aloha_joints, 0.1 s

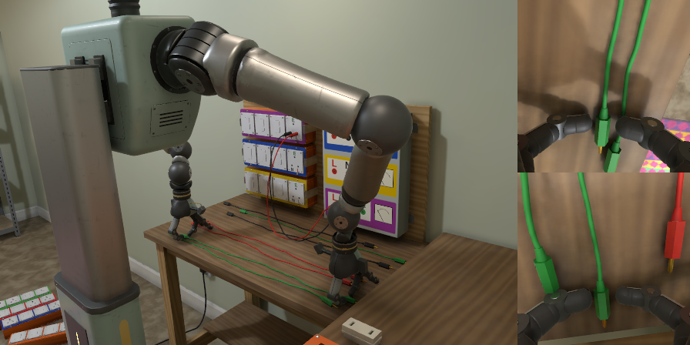R joints 43 67 -91 104 -43 -28 114, 354 -363 4, 8 2 -100, 100 1 8, 21, tips 0 -20 129, 23 102 129, 0 19 131, -23 100 131. L joints 63 53 -117 109 -47 -29 145, 322 275 4, -2 1 -100, -99 -12 2, 20, tips 0 20 129, 23 -101 131, 0 -18 130, -23 -103 129. Torso joints 893. Base. Camera -456 -908 626, 67 69 -28, 70 -71 -6
[1.103, 0.920, -2.051, 1.899, -0.825, -0.505, 2.538, 0.16, 0.000, 0.020, 0.129, 0.023, -0.101, 0.131, 0.000, -0.018, 0.130, -0.023, -0.103, 0.129, 0.746, 1.175, -1.588, 1.819, -0.747, -0.482, 1.991, 0.16, 0.000, -0.020, 0.129, 0.023, 0.102, 0.129, 0.000, 0.019, 0.131, -0.023, 0.100, 0.131, 0.893, 0.000, 0.000, 0.000]

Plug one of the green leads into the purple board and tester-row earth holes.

[1.103, 0.920, -2.051, 1.899, -0.824, -0.505, 2.538, 0.09, 0.000, 0.015, 0.129, 0.023, -0.103, 0.128, 0.000, -0.013, 0.130, -0.023, -0.103, 0.129, 0.746, 1.176, -1.588, 1.819, -0.746, -0.482, 1.990, 0.09, 0.000, -0.015, 0.129, 0.023, 0.102, 0.130, 0.000, 0.014, 0.131, -0.023, 0.103, 0.129, 0.893, 0.000, 0.000, 0.000]
